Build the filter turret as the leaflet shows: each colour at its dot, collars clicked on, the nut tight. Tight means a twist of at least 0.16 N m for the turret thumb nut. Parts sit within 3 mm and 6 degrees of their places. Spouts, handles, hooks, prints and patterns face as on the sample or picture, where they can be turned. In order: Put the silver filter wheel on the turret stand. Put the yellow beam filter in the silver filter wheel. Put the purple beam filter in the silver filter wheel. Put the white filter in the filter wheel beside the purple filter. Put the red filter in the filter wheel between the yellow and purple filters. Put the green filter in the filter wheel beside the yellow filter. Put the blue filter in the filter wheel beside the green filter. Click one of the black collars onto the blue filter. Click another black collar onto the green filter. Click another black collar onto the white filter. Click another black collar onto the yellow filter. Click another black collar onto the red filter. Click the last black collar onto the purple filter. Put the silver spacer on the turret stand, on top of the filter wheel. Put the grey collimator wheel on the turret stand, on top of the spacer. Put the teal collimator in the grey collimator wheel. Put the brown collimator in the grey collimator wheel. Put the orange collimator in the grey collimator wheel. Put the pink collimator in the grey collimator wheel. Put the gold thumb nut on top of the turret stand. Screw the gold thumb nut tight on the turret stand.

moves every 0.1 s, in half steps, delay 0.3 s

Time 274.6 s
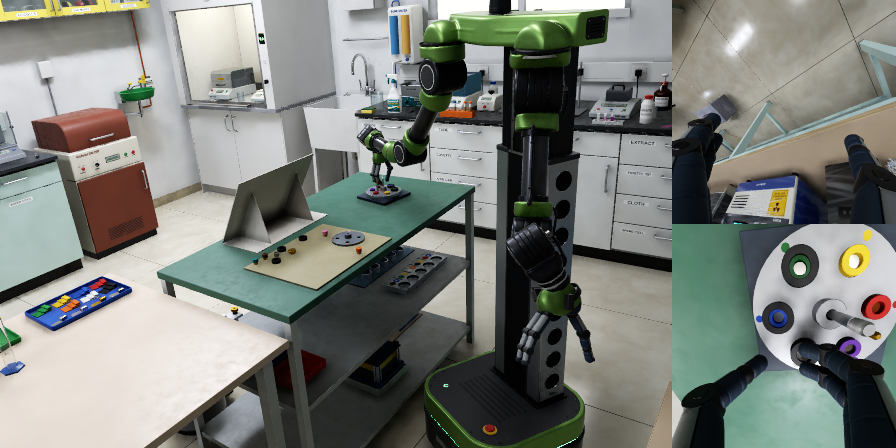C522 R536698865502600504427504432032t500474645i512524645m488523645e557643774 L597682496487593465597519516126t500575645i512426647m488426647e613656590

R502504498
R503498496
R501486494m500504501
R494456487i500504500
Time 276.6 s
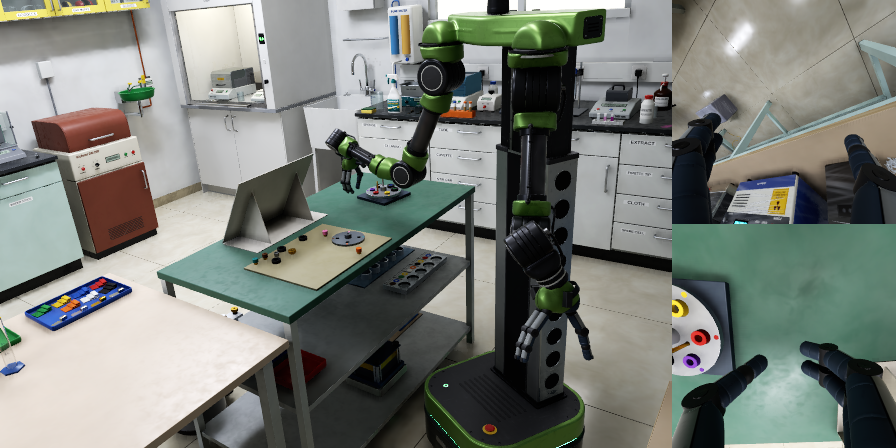C522 R500688814502600503438504421034t500474645i512525646m488526647e553655746 L597681497488593465597519516126t500575645i512426647m488426647e613656590

R419514384498482502500
R417514383498482502500
R417514383498482502500
R417514383498480502500
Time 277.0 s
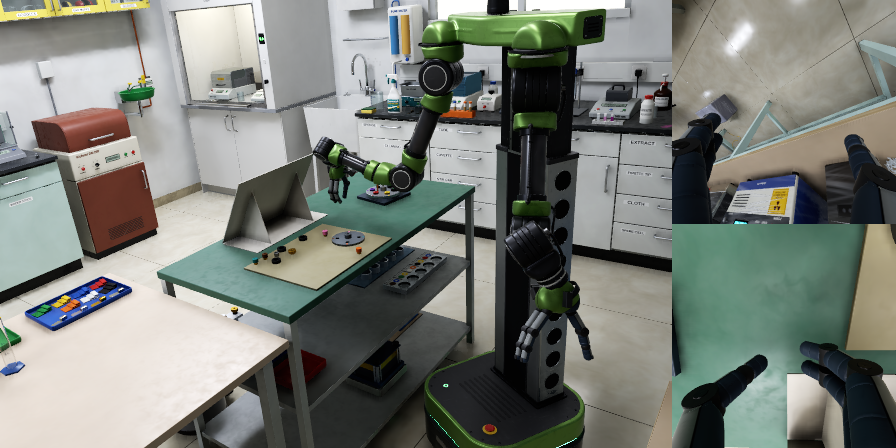C522 R486691795501600502447503415034t500474645i512525646m488526647e550655739 L597681497488593465597519516126t500575645i512426647m488426647e613656590

R417512385498482502500
R417512385498482502500
R419514386498484502500
R421516386498484502500
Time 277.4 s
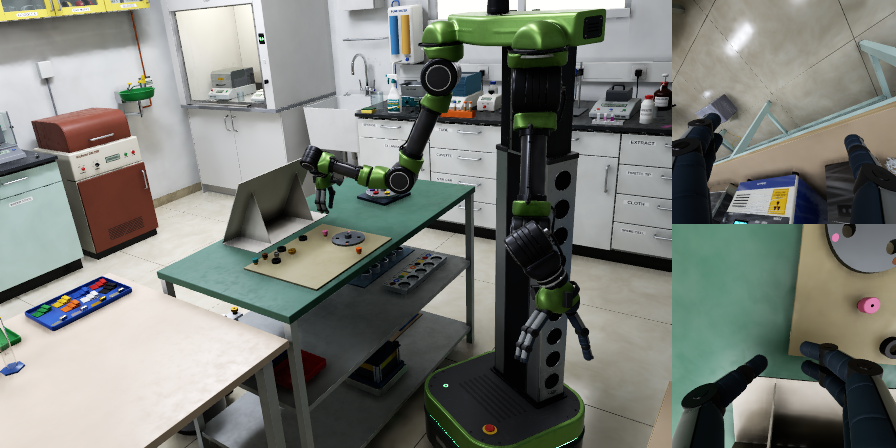C522 R472693776501600502456502410034t500474645i512525646m488526647e545654733 L597681497488593465597519516126t500575645i512426647m488426647e613656590

R426520393498486502500
R442524416498490502500
R461526444
R481518472
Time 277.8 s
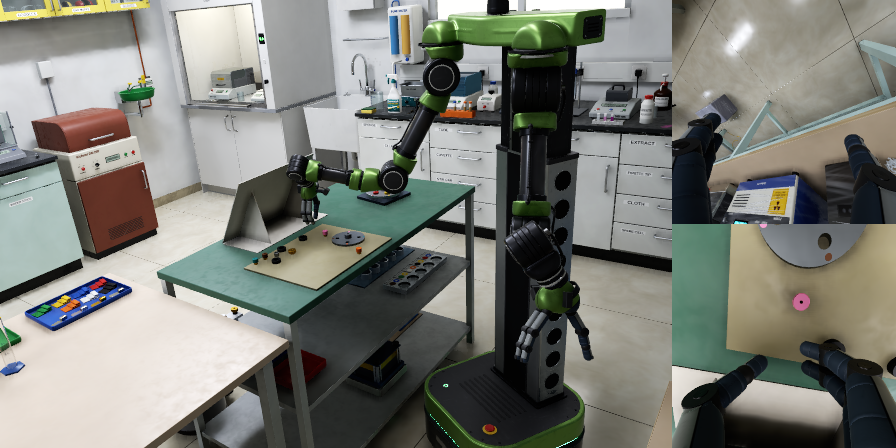C522 R458696756500600501465501406034t500474645i512525646m488526647e537651728 L597681497488593465597519516126t500575645i512426647m488426647e613656590

R494510489
hold
R502500500500498500500
hold
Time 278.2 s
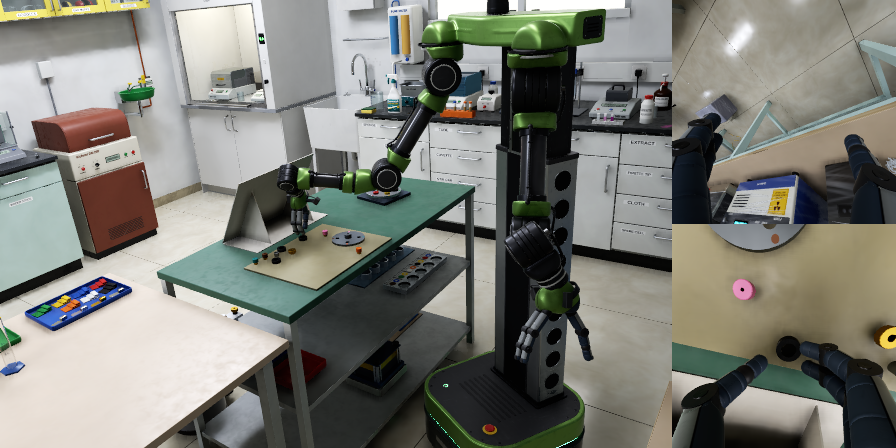C522 R450700745500600501469501405034t500474645i512525646m488526647e531648724 L597681497488593465597519516126t500575645i512426647m488426647e613656590

hold
hold
R500512500
R500526500
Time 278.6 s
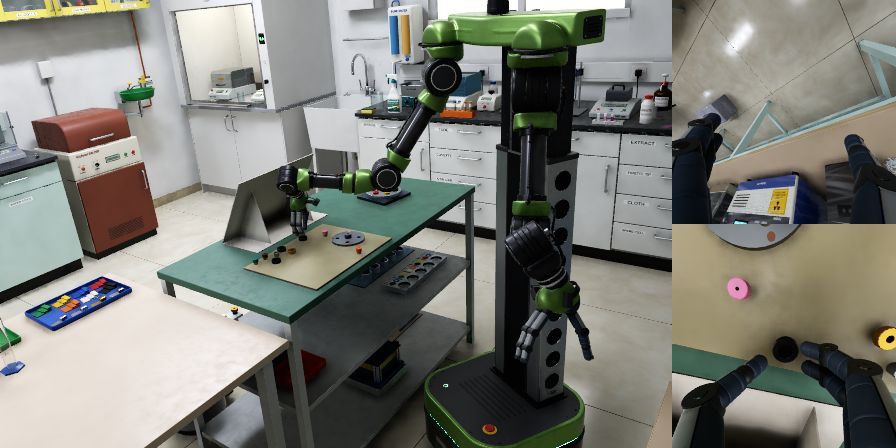C522 R450700744500600500470500405034t500474645i512525646m488526647e531648724 L597681497488593465597519516126t500575645i512426647m488426647e613656590

R500534500
R502534502t500503500i500496500m500495499
Rt500504500i500495500m500494499
hold
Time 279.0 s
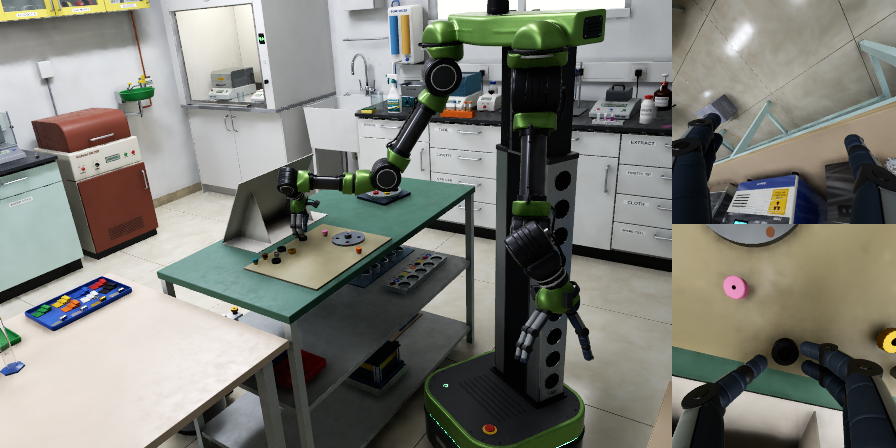C522 R450703744500600501470501405034t500474645i512525646m488526647e531648724 L597681497488593465597519516126t500575645i512426647m488426647e613656590

Rt500504500i500497500m500497500
Rt500503499i500498499
Rt500506498i500495499m500495499
Rt500509497i500492498m500493498
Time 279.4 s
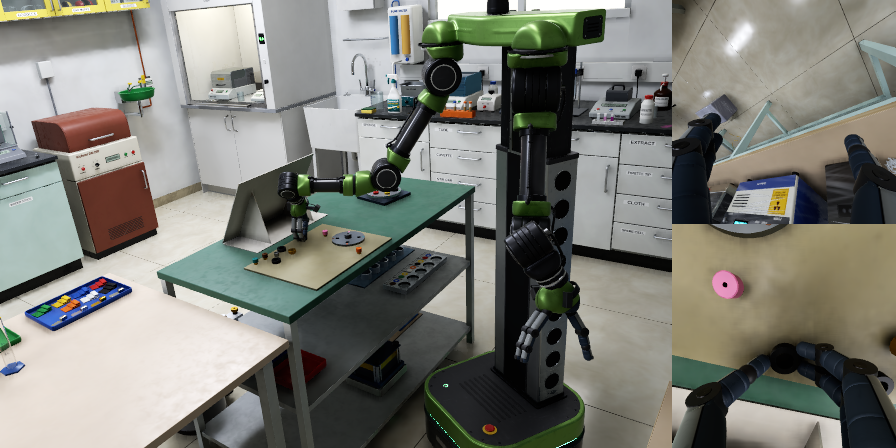C522 R450707744500600501470501405027t500477645i512521647m488521646e531648724 L597681497488593465597519516126t500575645i512426647m488426647e613656590

hold
Rt500509498i500491498m500492498
R504492503
R507480505
R522470522t500509497i500492497
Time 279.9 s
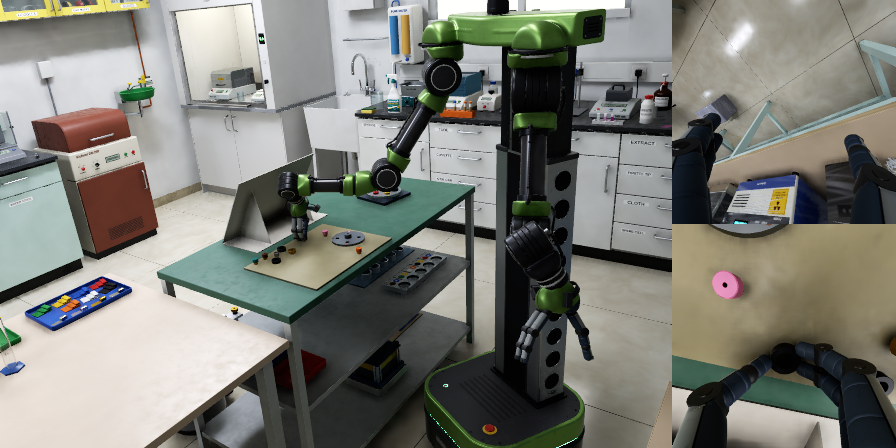C522 R450707744500600500470500405024t500479645i512520646m488519646e531648724 L597681497488593465597519516126t500575645i512426647m488426647e613656590

R548468549498498500500
R574474576498496500500
R589478593500494500500
R596484599
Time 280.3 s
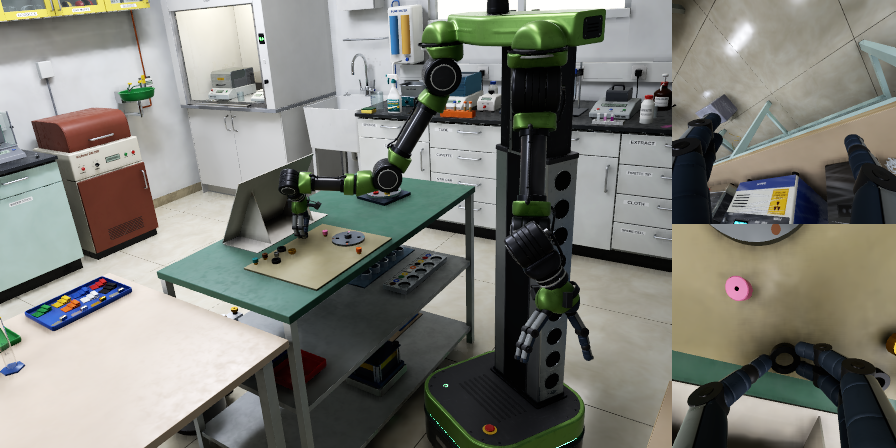C522 R452703746500600500470500405023t500479645i512520647m488519646e532649725 L597681497488593465597519516126t500575645i512426647m488426647e613656590

R598486599
R598488599
R596488599500500500500
R596488601
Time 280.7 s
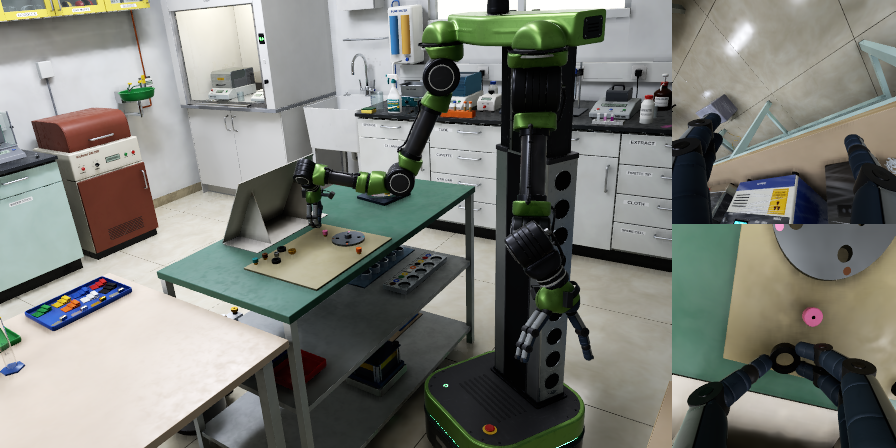C522 R464700759500600500473500404023t500479645i512520646m488519646e544654728 L597681497487593465597519516126t500575645i512426647m488426647e613656590

R598488601500502500500
R598488601
R598488599
R598488599500504498500
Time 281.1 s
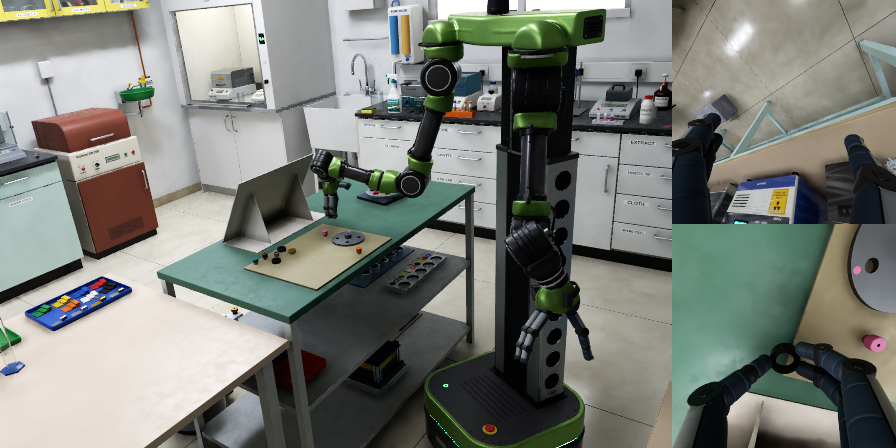C522 R481698778499600499473499404023t500479645i512520646m488519646e555658731 L597681497488593465597519516126t500575645i512426647m488426647e613656590

R596486599
R598488599500504500500
R598488599502504500500
R598488601
